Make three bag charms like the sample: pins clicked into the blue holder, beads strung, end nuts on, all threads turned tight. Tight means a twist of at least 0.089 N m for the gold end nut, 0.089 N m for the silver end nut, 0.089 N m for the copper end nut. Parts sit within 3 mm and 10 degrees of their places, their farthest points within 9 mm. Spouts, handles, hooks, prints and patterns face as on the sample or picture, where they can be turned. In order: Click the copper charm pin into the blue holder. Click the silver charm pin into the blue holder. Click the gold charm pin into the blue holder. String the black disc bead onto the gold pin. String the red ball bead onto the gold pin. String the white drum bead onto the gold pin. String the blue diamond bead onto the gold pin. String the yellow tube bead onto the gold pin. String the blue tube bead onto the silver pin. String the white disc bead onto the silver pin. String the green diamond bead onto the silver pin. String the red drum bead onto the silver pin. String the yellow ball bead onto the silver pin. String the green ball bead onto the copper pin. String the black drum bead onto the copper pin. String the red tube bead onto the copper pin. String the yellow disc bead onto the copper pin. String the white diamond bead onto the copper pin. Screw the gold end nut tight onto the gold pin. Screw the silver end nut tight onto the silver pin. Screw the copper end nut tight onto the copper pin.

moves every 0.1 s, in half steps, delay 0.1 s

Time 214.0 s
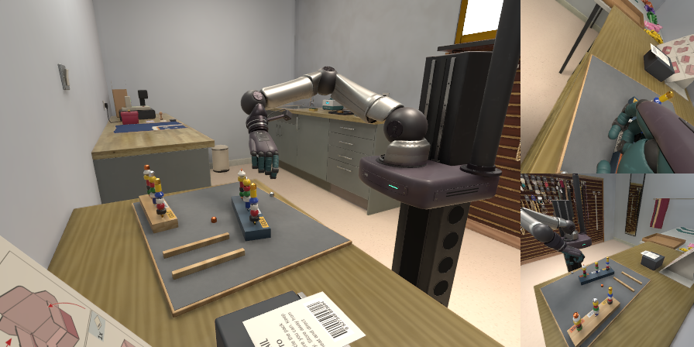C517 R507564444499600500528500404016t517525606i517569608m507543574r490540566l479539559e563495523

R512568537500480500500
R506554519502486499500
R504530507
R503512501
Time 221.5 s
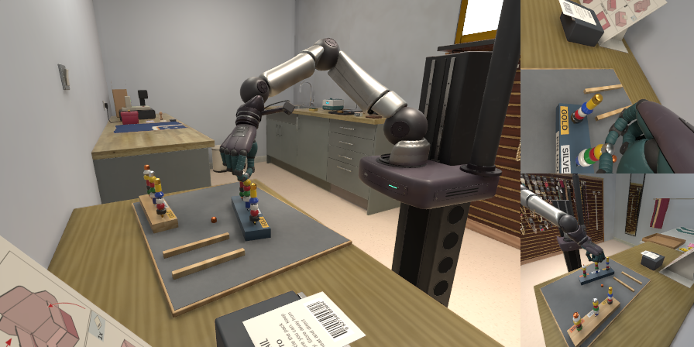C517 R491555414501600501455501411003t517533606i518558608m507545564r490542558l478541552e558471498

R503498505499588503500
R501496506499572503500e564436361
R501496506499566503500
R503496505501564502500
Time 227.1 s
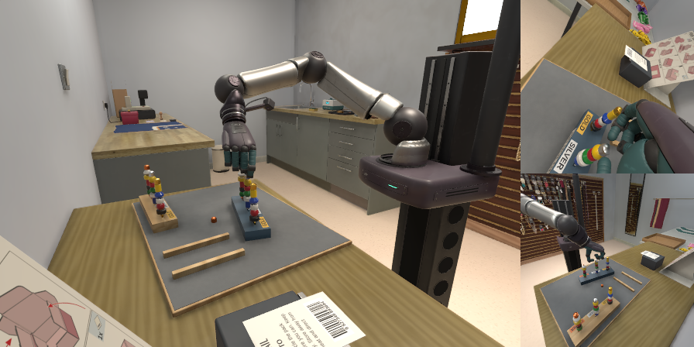C517 R492552414499600499536500407012t517528606i517566608m506543574r490540566l479539560e545485498

R505502497502370499500
R505502497504372500500
R506500499504390500500
R505498497504432500500
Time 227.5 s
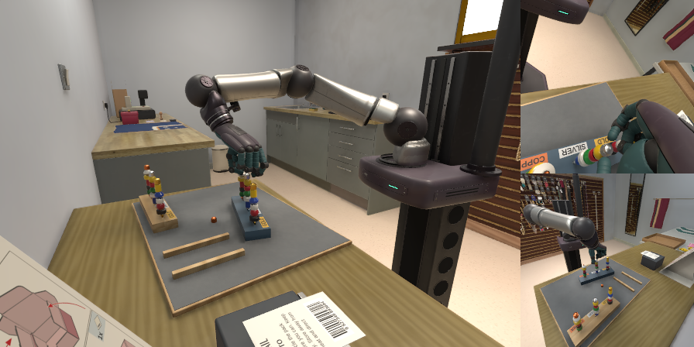C517 R492553413499600499591500458012t517528606i517566608m506543574r490540566l479539560e532496483

R504498500
R503498501503492501500
R503500501
hold
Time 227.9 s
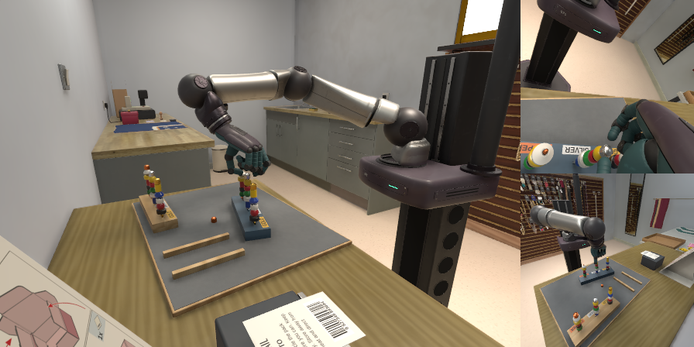C517 R492553413500600500598500478012t517528606i517566608m506543574r490540566l479539560e529497476

Rt500505500i500495500
R502502499
Ri500495500
R502502499i501495500
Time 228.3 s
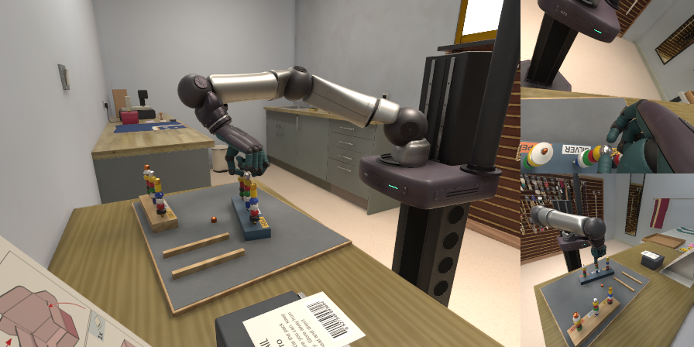C517 R492553413500600500598500479006t517532606i518563608m506543574r490540566l479539560e529497475

Ri501495500
R503500501t500499500i501495500
R503500501500520500500t500498500i500499499
R501500502500562500500t501507496i501493495m500500499r500500499l500500499e518492552
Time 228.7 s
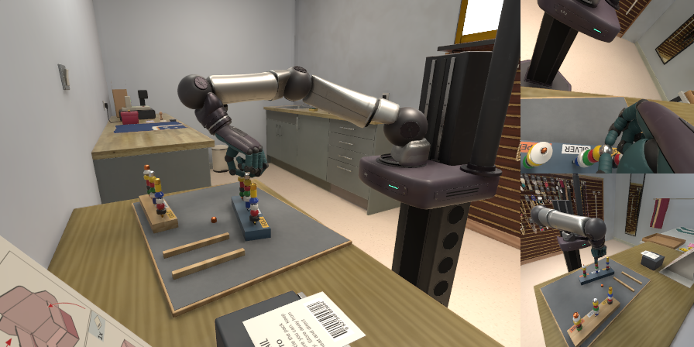C517 R492553413500600500598500478003t517532606i519558608m506543574r490540566l479539560e529497475

R499500503500600500500t502517491i503485490m500500497r500500497l500500497
R499500503498624501500t503524486i504480486
R499498503498630501500i505479485m500500497r500500497l501500497
R499500503498634501500t503524485i505477484m500500497r500500497l501501497
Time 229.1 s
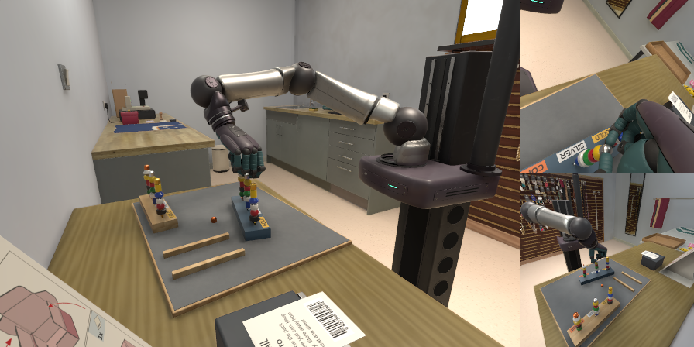C517 R492553413499600501570501428002t518534606i519558608m506543572r490540563l479539557e534494486

R499500503497634499500m500500497e593420565
R499500503498634501500m500500497r500500497l500500498
R502500503498632501500m500500497r500500497l500500498
R502502503498632501500
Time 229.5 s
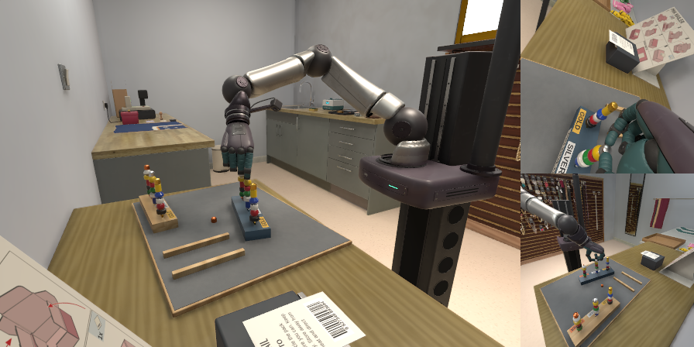C517 R491553413500600501497501400002t518534606i518558608m506543568r490540560l479540554e549480498

R504502503498624501500m500500497r500501497l500501498
R502502503499608503500
R502502503499592503500
R503504505499580503500m500501498r499501499l500501499
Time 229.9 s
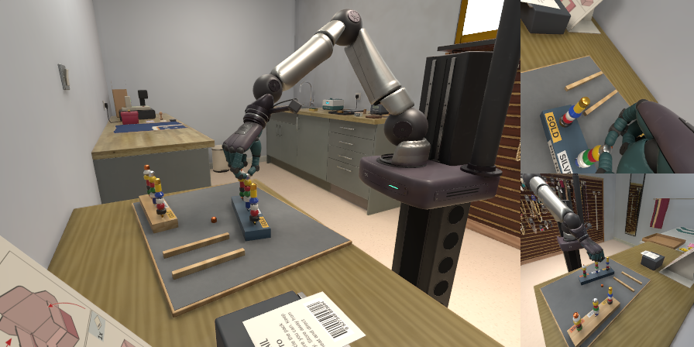C517 R491553413501600500432501426002t518534606i518558608m506543565r490541557l479540552e566458484

R505502504501570502500
R504502503500564500500
R504502503500560500500i505477482m500501499r500502499
R504502503500558500500
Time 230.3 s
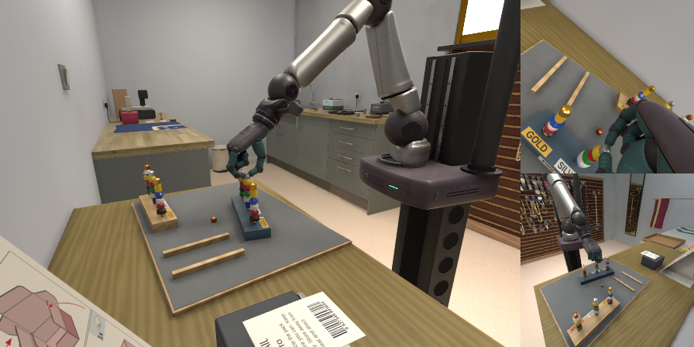C517 R491553414500600500408500461002t518534606i518558609m506544563r490542557l478541551e577448461

R505502502500558500500e531494416
R505502502500564500500
R504502503503572501500
R503500501503578501500
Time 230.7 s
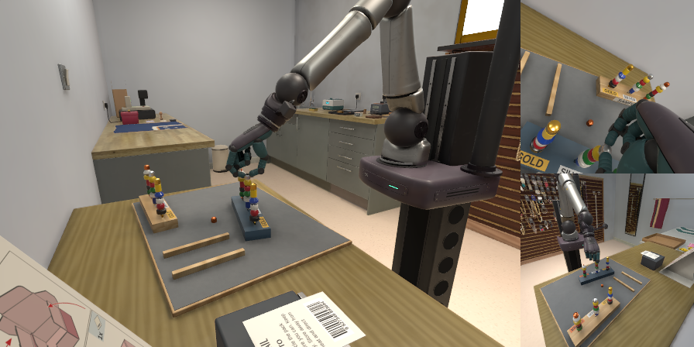C517 R492553414500600499400500496003t518534606i518558608m506545563r490543556l478541551e583447447

R503500501503594501500e493516430
R503500501501612502500
R503500501501626502500
R504500500502632499500
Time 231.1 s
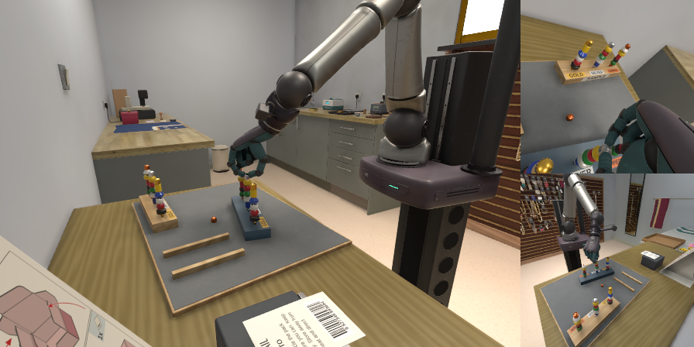C517 R492553414500600499415500552003t518534607i518558609m506545563r490543556l478541551e583449435

R504500500502634499500
R506500499502634499500
R505500497500632500500
R505500497499632498500
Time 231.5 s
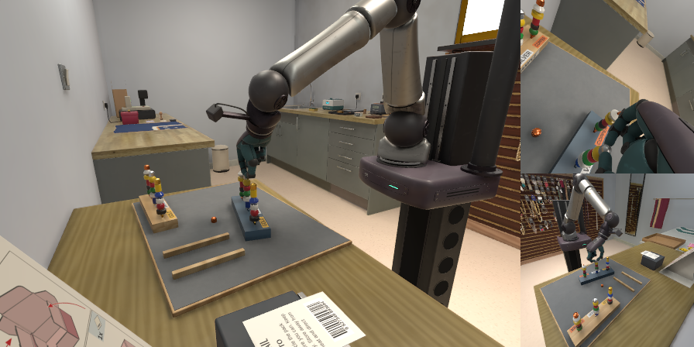C517 R492553414499600500478500598003t518534606i518558609m506545563r490543556l478541551e574457421

R503500498499632498500
R503500498499632498500
R502500499499632498500
R502500499499628498500e426554519
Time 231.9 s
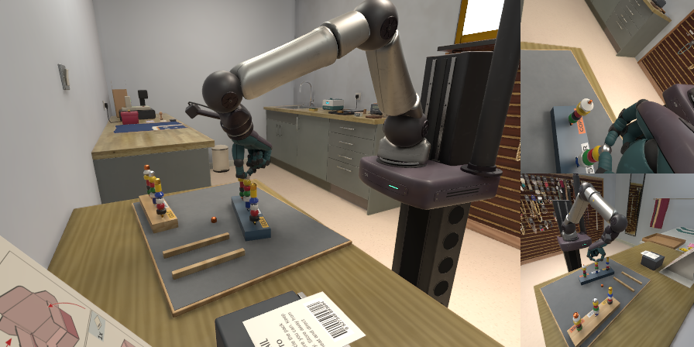C517 R493553413499600500555500584003t518534607i518558609m506545563r490543556l478541551e561469414

R502500499499592498500
hold
R503500501499516498500
hold
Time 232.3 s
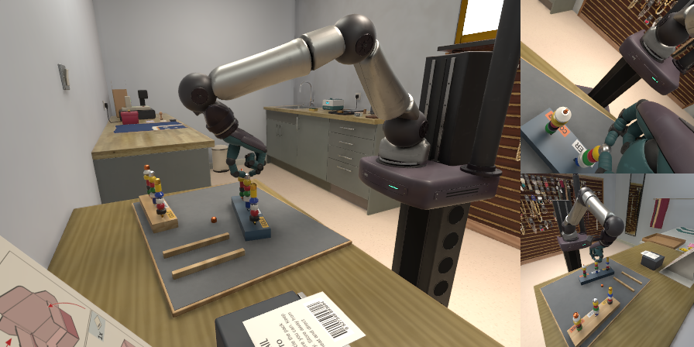C517 R493553413499600501588500547003t518534606i518558609m506545563r490543556l478541551e552476416

hold
Rt501519488i504480486
R501498502t500508496i501492496
Rt500499500i500501500
R501498502498492501500t500497500i500503500
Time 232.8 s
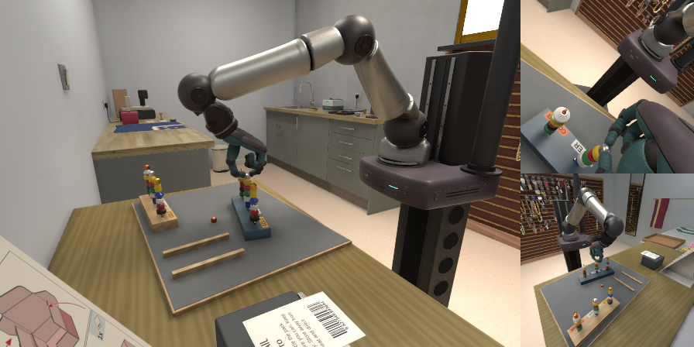C517 R493553413500600501589500546003t518534606i518558609m506545563r490543556l478541551e551476416

R502498503498456501500t501494502i500505500
R503498505500414500500t500491502i499509499m500499505r500500503l501498502
R502498503500382500500t499496500i499506499m500499506r500499504l501498505
R502498503502370499500i499503499m500500506r500496505l501498505
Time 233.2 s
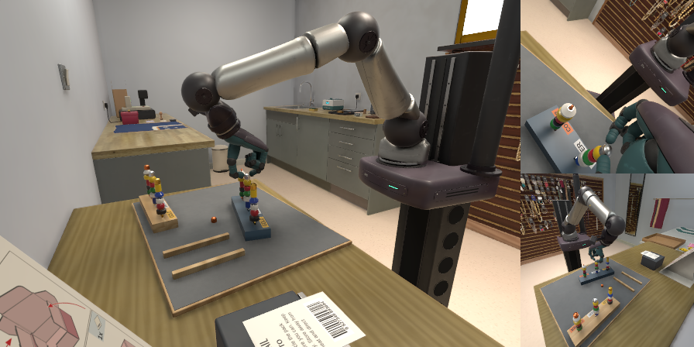C517 R493553413500600500576501565010t519529608i518563609m506545563r490543556l478541551e554474415

R500496504503368501500m500500506r500498505
R501496506501368502500m500500505r500500504
R500498504501368502500m500499505r500501504l500500502
R500498504501366502500r500500502e571432561
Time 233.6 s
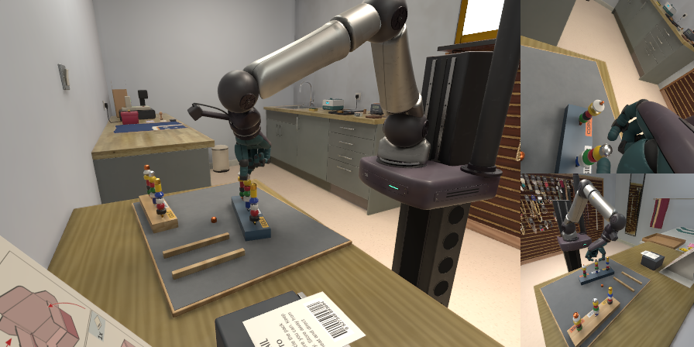C517 R492553414500600500509500600013t518527607i517566608m506544572r490541563l479539556e568464415

R499498503501366502500r500500502l500500502
R499498503500366500500r500499501l500500502
R501498502500368500500
R501498502501370502500
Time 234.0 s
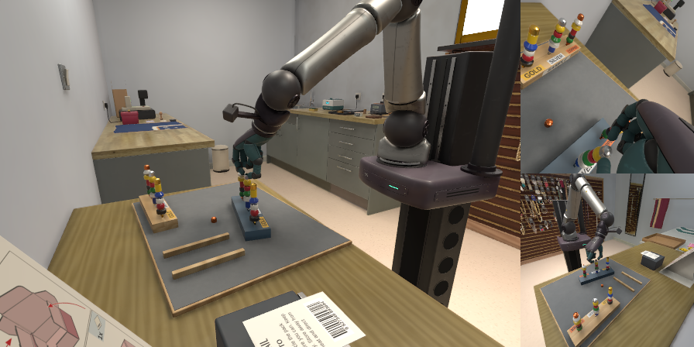C517 R492553414500600500435500576012t517527607i517567608m506543574r490541565l479539559e579453427

R500498500499384503500
R501498502499402503500
R500498500498414501500
R501498502498422501500
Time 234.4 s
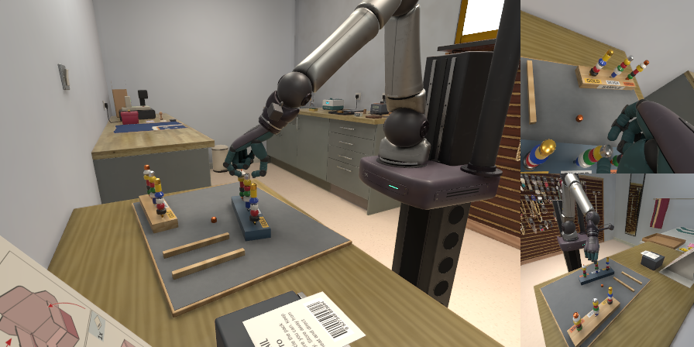C517 R492553414501600500401501514012t517527607i517567608m506543574r490540566l478539560e584447440

R499498503498428501500
R499496503499432503500e468504587
R499496503498432501500e462510592
R499496503500428500500e455520601
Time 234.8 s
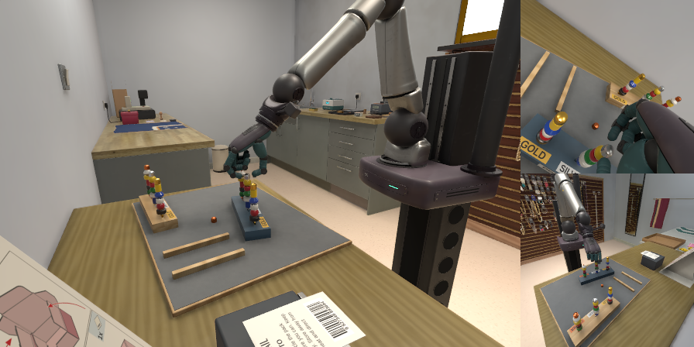C517 R492554414500600501405501469012t517527607i517567608m506543574r490540566l478539560e580447453

R498498501500422500500
R500498500498416501500e439546621
R500496500497402499500
R502496499497386499500e415582614
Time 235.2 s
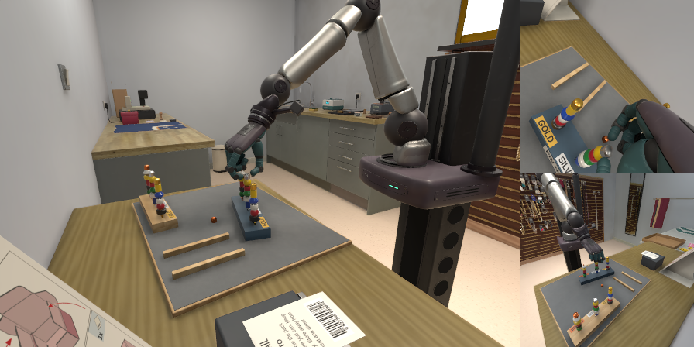C517 R492554414500600502428501431012t517527607i517567608m506543574r490540566l478539560e572451471

R502496499497374499500
R502498499498370501500
R503500501500368500500
R504502500500368500500
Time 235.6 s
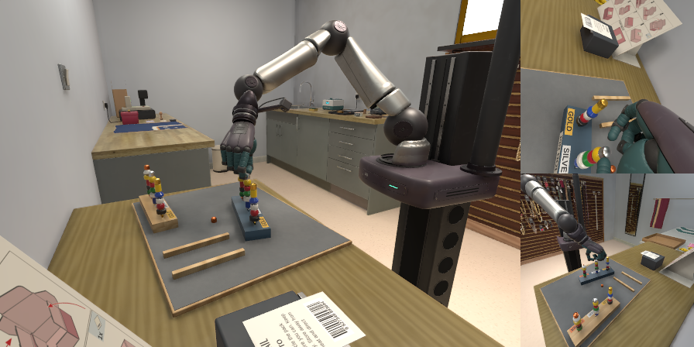C517 R491553413499600500491500400012t517527607i517567608m506543574r490540566l478539560e556467488

R504502500502368499500
R504502500502368499500
R506502499503368498500
R507502501503368498500
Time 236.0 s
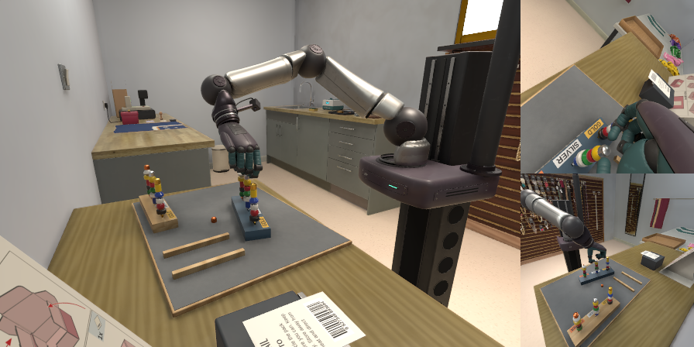C517 R492553413499600499565500424012t517527607i517567608m506543574r490540566l478539560e540483485

R507502501503398498500
R504500500503442498500
hold
hold
